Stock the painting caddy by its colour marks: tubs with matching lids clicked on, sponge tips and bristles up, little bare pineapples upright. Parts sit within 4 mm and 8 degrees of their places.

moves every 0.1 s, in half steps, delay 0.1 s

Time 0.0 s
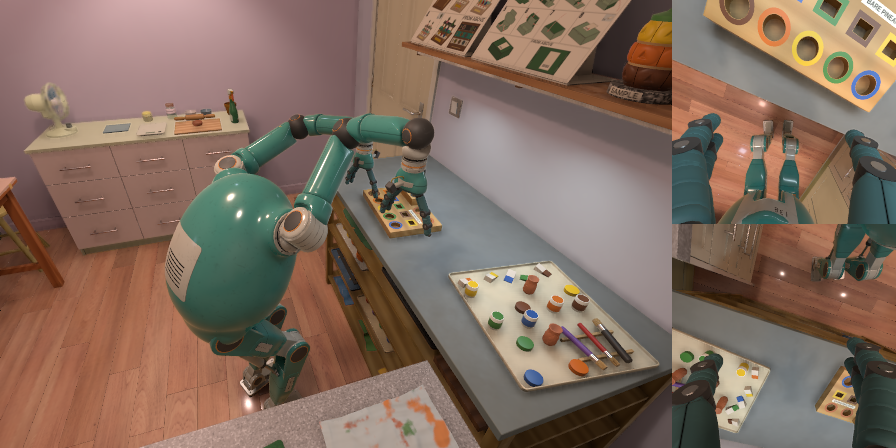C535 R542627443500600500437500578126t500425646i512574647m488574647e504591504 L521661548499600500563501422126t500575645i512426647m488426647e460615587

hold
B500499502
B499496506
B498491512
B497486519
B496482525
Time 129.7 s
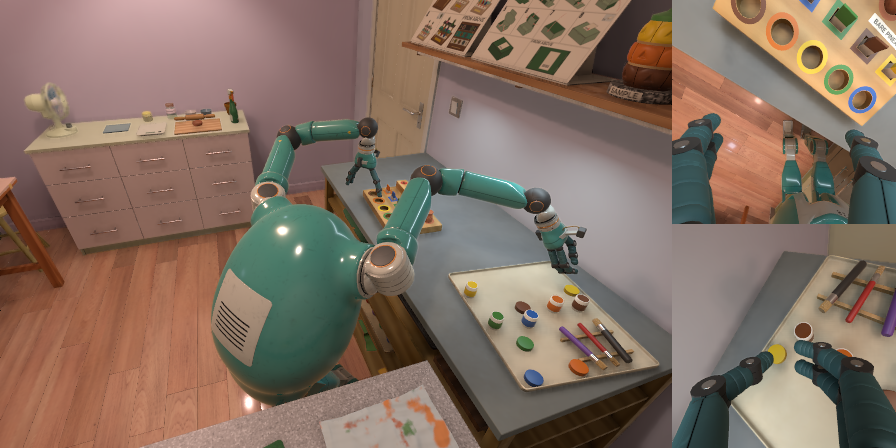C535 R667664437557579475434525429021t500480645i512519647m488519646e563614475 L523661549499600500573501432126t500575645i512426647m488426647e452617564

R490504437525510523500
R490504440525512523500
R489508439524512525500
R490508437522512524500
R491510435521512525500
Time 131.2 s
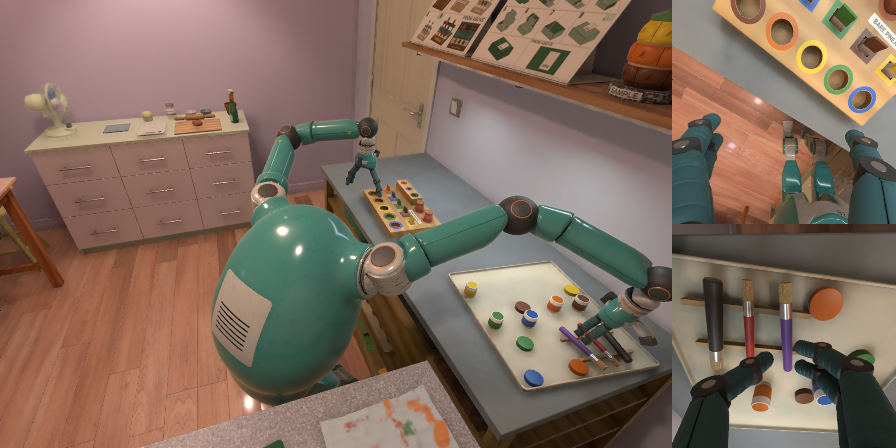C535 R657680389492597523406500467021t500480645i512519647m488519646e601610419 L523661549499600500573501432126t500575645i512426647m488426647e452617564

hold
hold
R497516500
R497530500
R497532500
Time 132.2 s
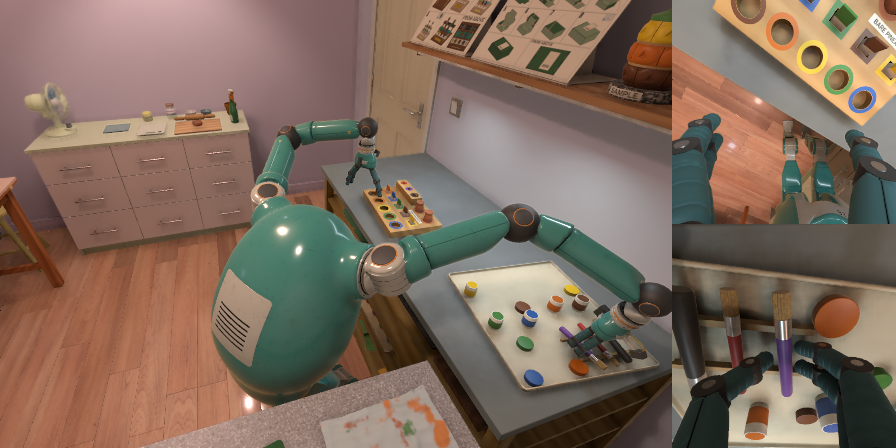C535 R656690388492597523406500467021t500480645i512519647m488519646e603614419 L523661549499600500573501432126t500575645i512426647m488426647e452617564

hold
Rt500504500i500495500m500496500
hold
Rt500504500i500495500m500496500
Rt500504500i500495500m500496500
Rt500504500i500495500m500496500
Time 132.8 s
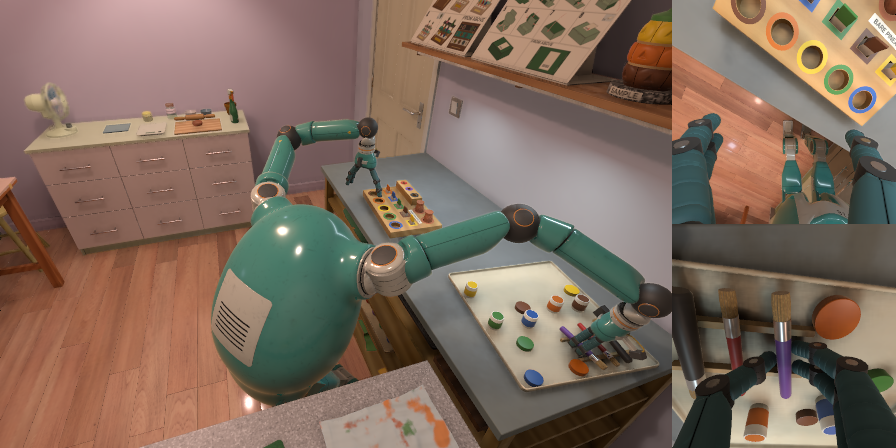C535 R656690388492597523406500467013t500484645i512514647m488515646e603614419 L523661549499600500573501432126t500575645i512426647m488426647e452617564

Rt500499500i500499500m500501500
Rt500503499i500497499m500498499
Rt500507497i500495497m500496498
Rt500509496i500494497m500494498
Rt500508497
R500496500t500508497i500494498m500493498
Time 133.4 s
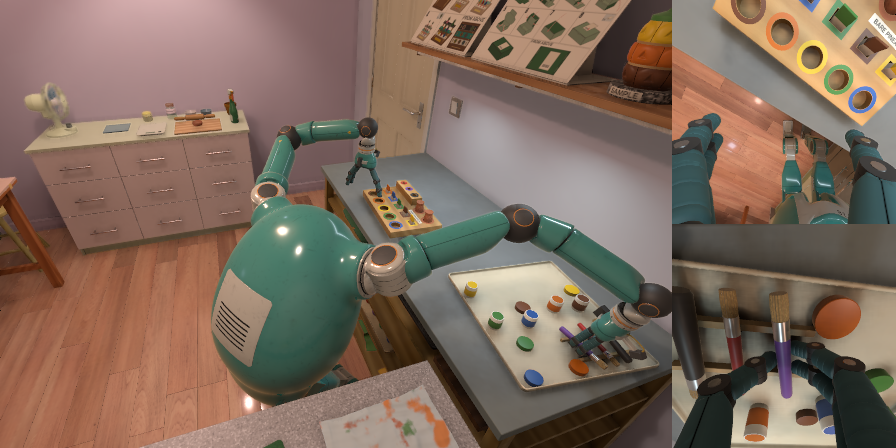C535 R656690388492597523406500467011t500486645i512513646m488514646e603614419 L523661549499600500573501432126t500575645i512426647m488426647e452617564

R500486500
R500472500
R500458500i500493498
R500442500
R500428500
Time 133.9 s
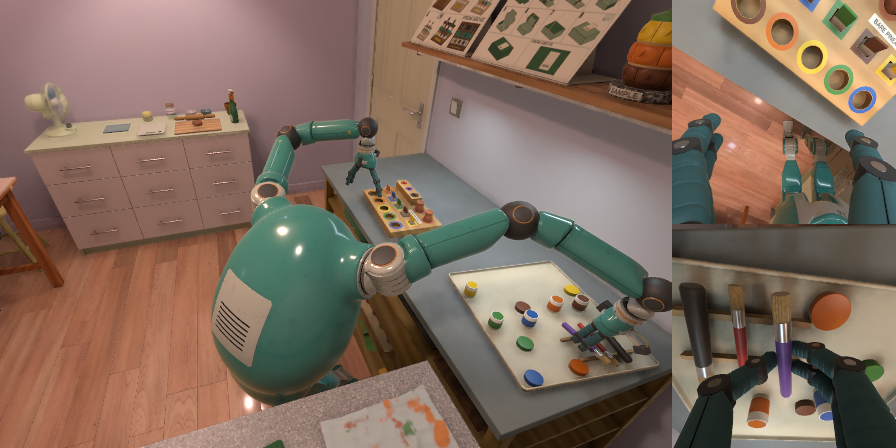C535 R656685388492597523406500467010t500486645i512513646m488514646e602612419 L523661549499600500573501432126t500575645i512426647m488426647e452617564

R500428500
R498444499
R498466499
R500486500
hold
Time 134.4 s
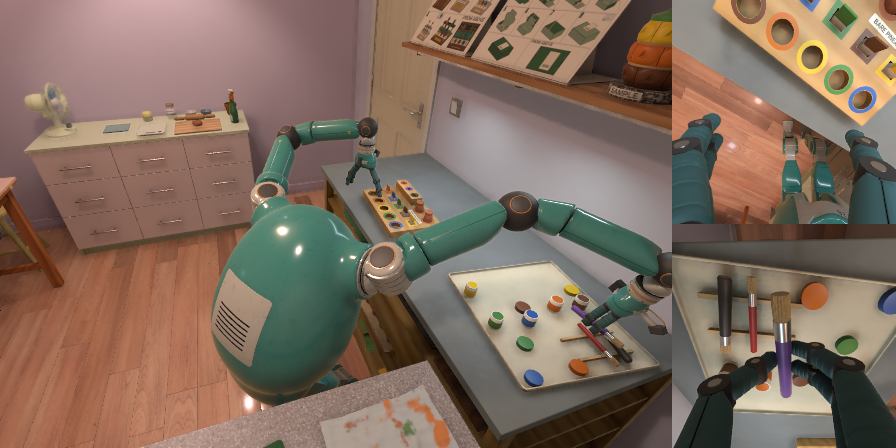C535 R656669388492597523406500467010t500486645i512513647m488514646e600605418 L523661549499600500573501432126t500575645i512426647m488426647e452617564

hold
hold
B500500503
B501501510
B502502519
B503502530
